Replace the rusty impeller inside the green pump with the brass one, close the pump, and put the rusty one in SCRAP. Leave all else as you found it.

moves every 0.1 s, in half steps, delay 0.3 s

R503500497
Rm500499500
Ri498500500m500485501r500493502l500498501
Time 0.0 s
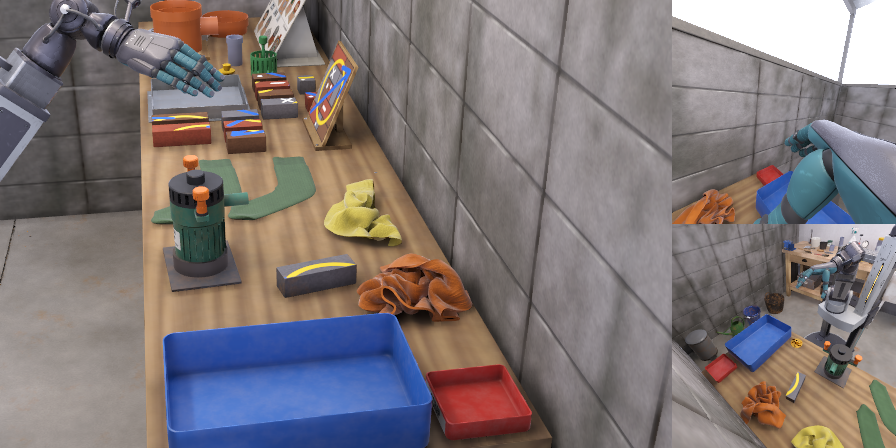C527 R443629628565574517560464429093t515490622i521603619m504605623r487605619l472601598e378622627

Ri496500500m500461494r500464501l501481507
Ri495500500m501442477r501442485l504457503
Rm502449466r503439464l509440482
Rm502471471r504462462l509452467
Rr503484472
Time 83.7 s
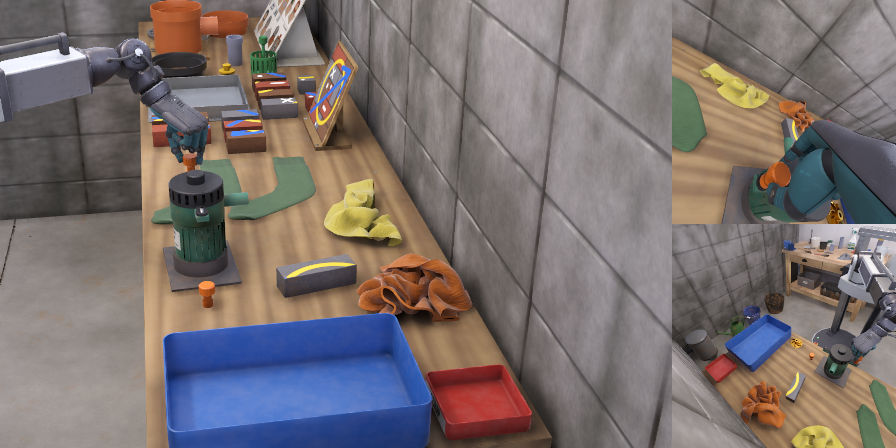C527 R427692697499600499599501486007t516527622i515565623m507532574r492528568l483530559e380643684

R501500496504392501500
R501500496503392503500t502520493m500501498r500501497
R500500497503392503500
R500500497503392503500
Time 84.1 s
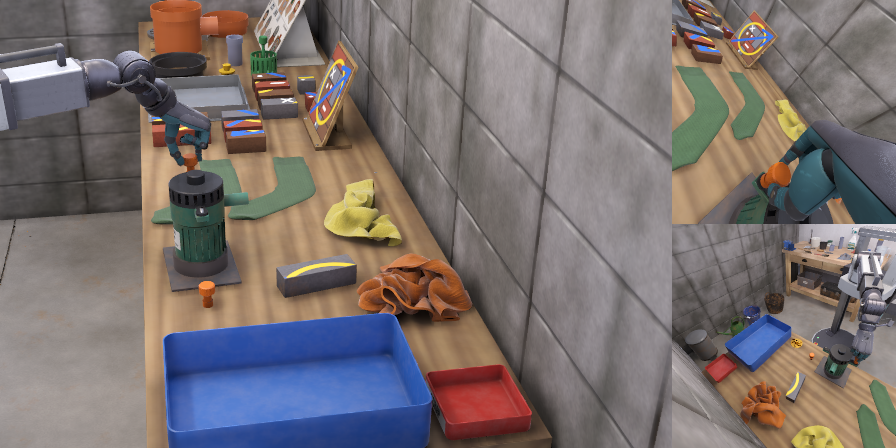C527 R426692697500600499579501561007t515527622i515565623m507532571r492528566l483531557e384643667

R501498496503392503500
R504498495503398503500
R503496497502434504500
R503492497500476503500
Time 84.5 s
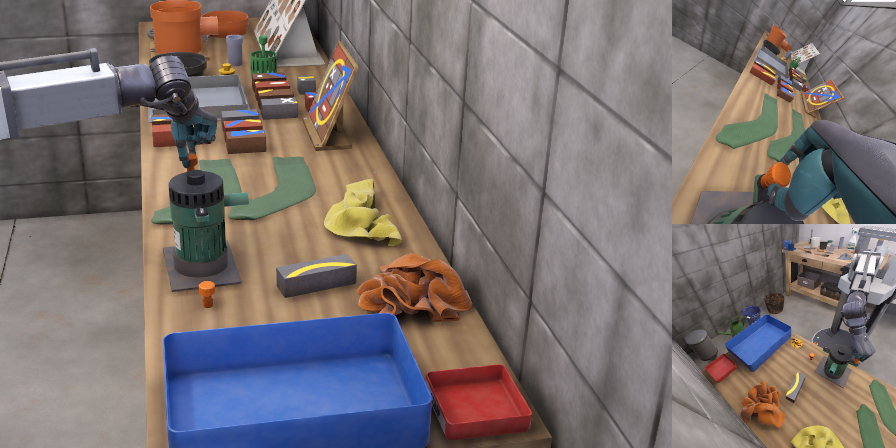C527 R426692698501600499513501599007t514526622i515565623m507533570r492529564l483531557e401643659

hold
hold
hold
R500484497499508502500
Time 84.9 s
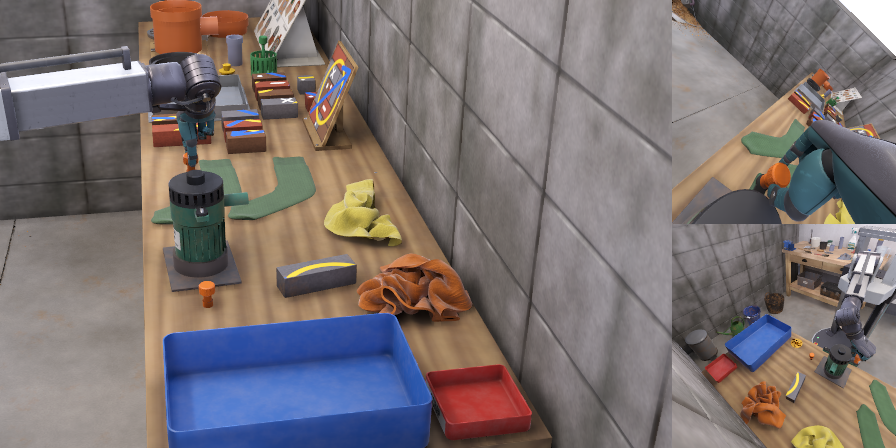C527 R426691697501600500474500596008t514526622i515564623m507533570r492529564l483531557e414643661

R501466498500516500500
R502454501500524500500
R505452504502530501500
R509460515502536501500
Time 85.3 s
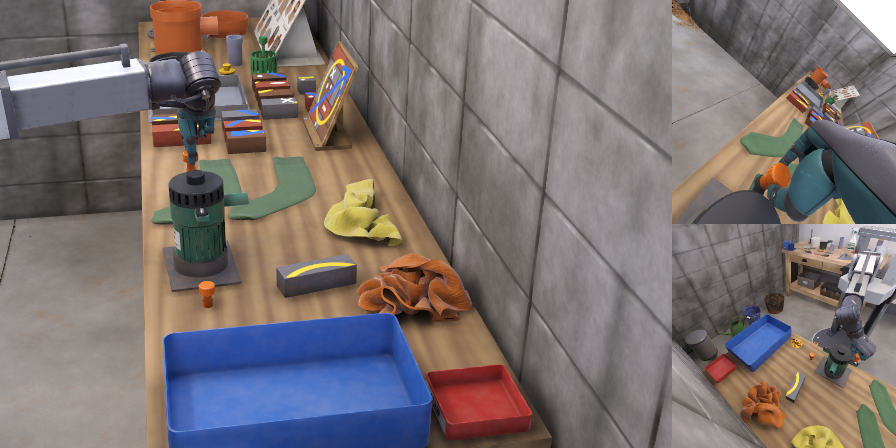C527 R426689697500600499477501597008t514526622i515564622m507533570r492529564l483531557e414641661

R512472526500536500500
R518484538498536499500
R523494548500536500500
R526498550500536500500
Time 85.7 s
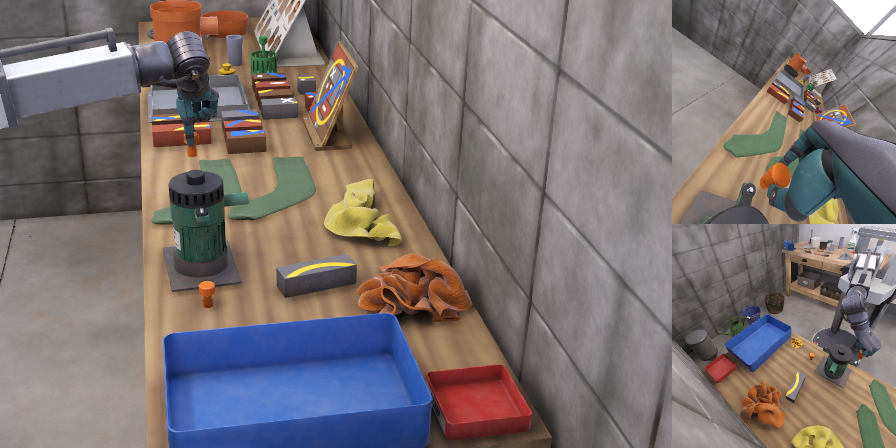C527 R428680700499600500501500600008t514525622i515564622m507533570r492529564l483531557e410634660

R525500552501536498500
R525504549501538498500
R521510543501538498500
R516522531500536500500
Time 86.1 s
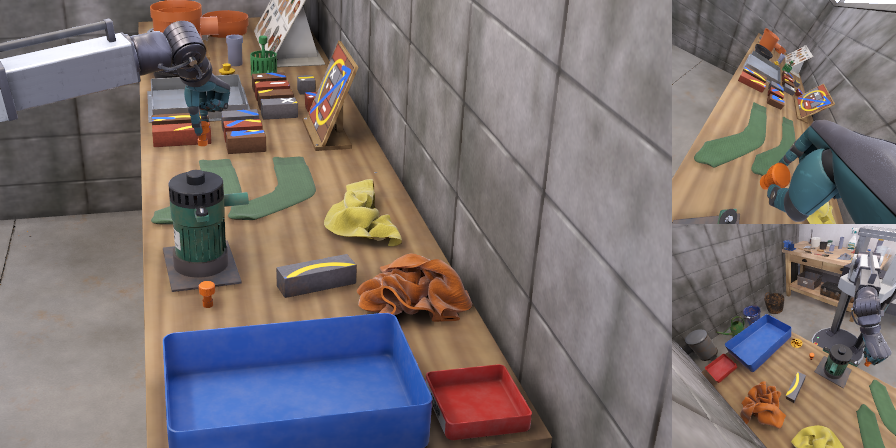C527 R432679710499600499527501596008t514525622i515564622m507533570r492529564l483531557e407632669

R511536522500536500500
R505548509498536499500t504521493i503482495l501500500
R502554501498536499500
R500558497501536498500
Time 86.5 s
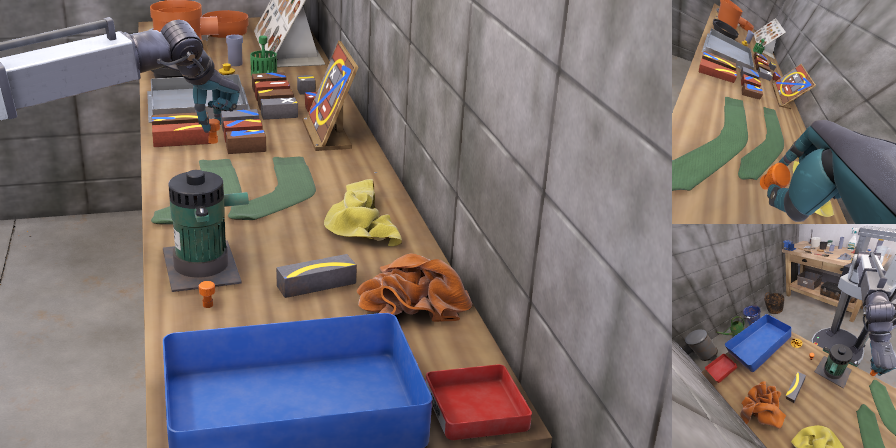C527 R436682719499600500552501585008t514525622i515564622m507533570r492529564l483531557e405634678

R501560498501538498500t502522493
R501560498498538499500
R501558498498536499500
R500558497500536500500
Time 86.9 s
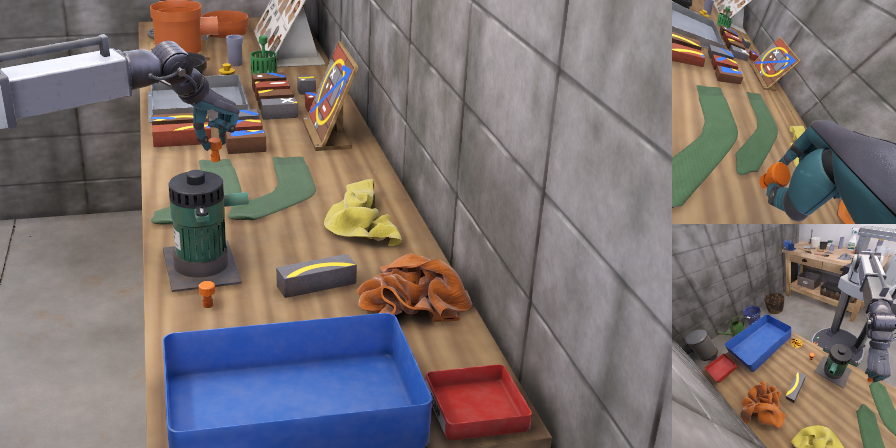C527 R436694720499600501574500568008t516526622i516565623m507533570r492529564l483531556e399643683

R501560496500536500500
R501558498500536500500
R500558500500538500500
R500560497498538499500
